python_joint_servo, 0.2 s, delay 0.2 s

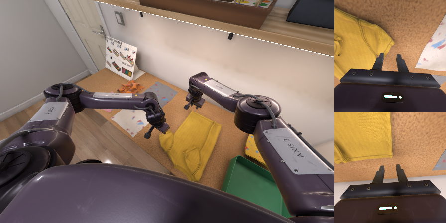R joints 79 -6 -107 34 -64 -10 154, 660 -40 90, 29 -12 -95, 37 93 0, 34. L joints 69 44 -95 110 -68 -28 129, 420 135 82, 16 -6 -98, 37 93 0, 36. Torso joints 791. Base. Camera 128 20 713, 57 15 -81, 26 -97 0
right.servo_j([1.381, -0.099, -1.872, 0.592, -1.115, -0.169, 2.688])
right.gripper.move(0.034)
left.servo_j([1.206, 0.770, -1.656, 1.922, -1.189, -0.483, 2.248])
left.gripper.move(0.036)
torso.move(0.791)
base.move(0.000, 0.000, 0.000)

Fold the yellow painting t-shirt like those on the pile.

right.servo_j([1.263, -0.226, -1.915, 0.316, -1.025, -0.119, 2.579])
left.servo_j([1.131, 0.753, -1.689, 1.844, -1.077, -0.526, 2.154])
